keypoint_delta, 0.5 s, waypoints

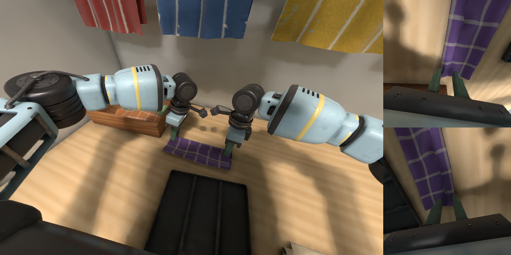R 134 413 298, -10 99 -10, 33 13 93, 27. L -67 412 372, -20 98 -7, -34 -14 -93, 27. Base. Head 12 45. Camera 445, 0 71 71, 100 0 0

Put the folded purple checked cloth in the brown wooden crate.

R499491502504504504510499521 L497490503508505504515500521 B500500500 E500500
